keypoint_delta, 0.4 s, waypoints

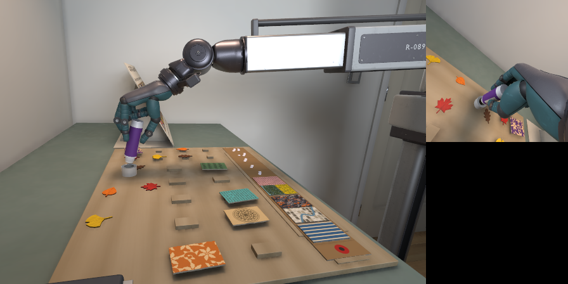R -172 139 540, -17 98 -5, -95 -18 -24, 19, tips 15 27 122, 23 61 122, 6 61 123, -8 29 64, -17 31 56. Base. Camera 1100, 1 26 97, 100 -5 0

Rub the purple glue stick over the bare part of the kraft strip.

R498518498486497497514503503t501518495i499491497m499491497r500500499l501499502 B500500500
